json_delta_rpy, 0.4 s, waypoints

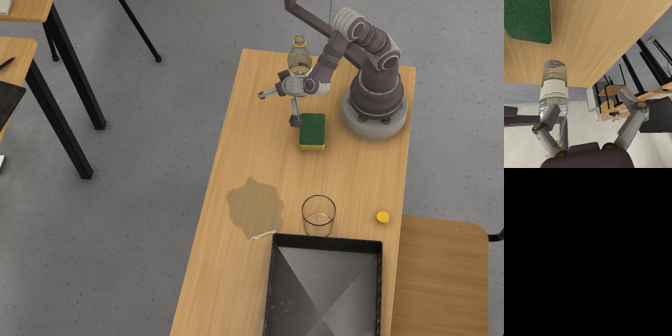R 199 -148 144, -14 -61 -78, 98 -22 -1, 92. Camera 827 681 1546, -27 -43 -86, -78 62 -6

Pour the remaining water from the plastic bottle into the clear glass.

{"arm": {"position": {"x": -51.3, "y": 2.0, "z": -27.6}, "rotation": {"roll": -23.4, "pitch": 4.7, "yaw": -26.7}}}
